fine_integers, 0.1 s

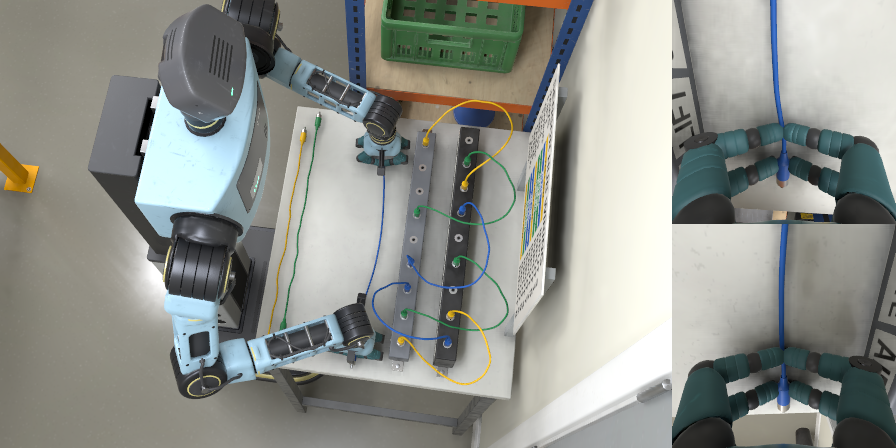R 315 -225 -9, 0 0 -100, 100 -4 0, 0, tips 19 -6 108, 19 6 108, -19 11 108, -19 -12 108. L 316 225 -9, 0 0 -100, -100 -8 0, 0, tips 19 6 108, 19 -8 108, -19 -12 108, -19 11 108. Base. Camera 406 -585 1849, -9 32 -94, 99 14 -4
31488,-22476,-901,22625,21786,63,0,1856,-626,10782,1857,640,10774,-1857,1121,10762,-1857,-1205,10752,31553,22521,-874,-23127,21253,-86,0,1857,592,10812,1857,-758,10806,-1857,-1210,10783,-1857,1117,10781,0,0,0

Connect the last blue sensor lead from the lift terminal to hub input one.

31546,-22490,-1096,22617,21773,8,0,1857,688,9409,1857,-1375,8608,-1857,-922,8735,-1857,836,8727,31595,22564,-1187,-23119,21244,6,57,1857,-861,9458,1857,1342,8706,-1857,890,8783,-1857,-983,8781,7,0,-1
